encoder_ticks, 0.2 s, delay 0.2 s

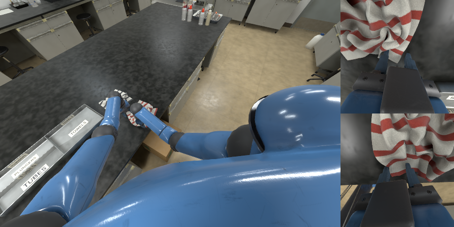R joints -29 24 71 -3 -94 -22, 526 18 795, 4 -4 -100, 77 -64 6, 46. L joints -8 45 35 3 -78 -151, 667 125 795, 2 -6 -100, -38 92 -6, 45. Torso joints 680. Base. Head -21 59. Camera 93 -25 1590, 48 -19 -86, -36 -93 0
1718,2318,2860,2012,978,1802,46,1962,2557,2443,2085,1163,332,45,680,0,0,2048,1806,2719

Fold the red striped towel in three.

1718,2321,2849,2013,985,1802,46,1962,2571,2405,2086,1185,331,45,680,0,0,2048,1806,2719
